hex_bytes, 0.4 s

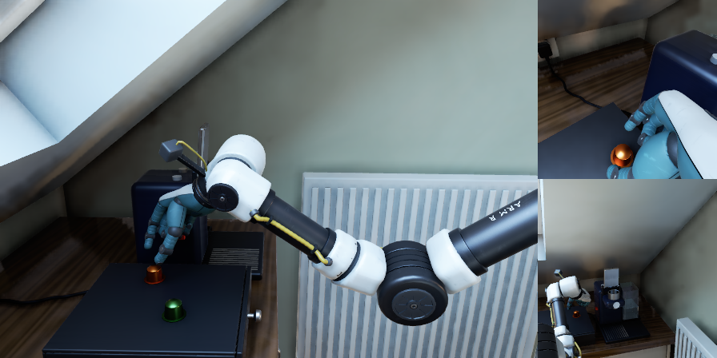R -191 319 633, -42 87 -26, -53 0 85, 31, tips 15 15 124, 15 78 126, 6 43 74, -10 40 66, -21 39 60. Camera 441, 0 29 96, 100 -1 0

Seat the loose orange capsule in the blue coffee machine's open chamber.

79184189D800800800C127FE8507FF7F87BD803800800800800800800800800800
